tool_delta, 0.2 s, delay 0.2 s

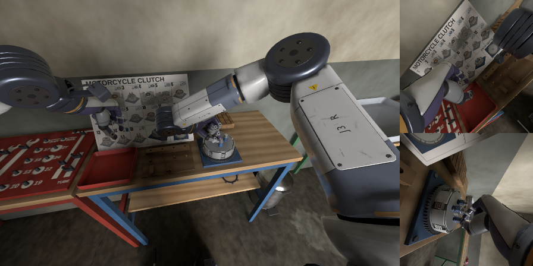R 73 371 397, 74 64 -19, 30 -7 95, 0, tips 17 38 123, 16 56 125, 7 45 63, -10 43 56, -22 42 51. L -252 274 325, 0 100 0, -9 0 -100, 11, tips 15 -28 124, 15 -66 126, 7 -43 74, -10 -40 66, -22 -39 59. Base. Camera 1306, 0 65 76, 100 0 0

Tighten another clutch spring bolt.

R500500501500500500511t498491501i499508500m500499506r500498505l500498505 L500500500500500500501t500500500i500500500m500500500r500500500l501500500
